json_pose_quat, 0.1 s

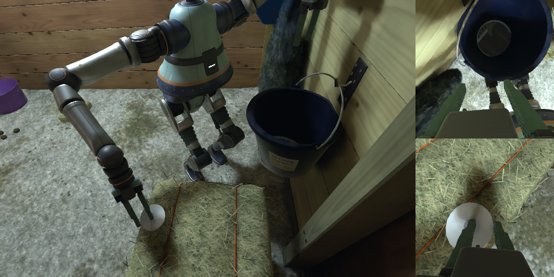R 446 -550 773, 55 -10 -83, -16 -99 1, 31. L 406 217 1080, 2 -6 -100, 1 -100 6, 65. Camera 783 -495 1396, -56 37 -74, 62 78 -8
{"right": {"position": [0.446, -0.550, 0.773], "rotation": [0.028, 0.954, -0.075, 0.289], "gripper": 0.031}, "left": {"position": [0.406, 0.217, 1.080], "rotation": [0.030, 0.999, 0.006, 0.009], "gripper": 0.065}}

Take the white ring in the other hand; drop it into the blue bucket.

{"right": {"position": [0.447, -0.527, 0.818], "rotation": [-0.002, 0.955, -0.075, 0.286], "gripper": 0.022}, "left": {"position": [0.405, 0.183, 1.080], "rotation": [0.070, 0.997, 0.010, 0.024], "gripper": 0.060}}
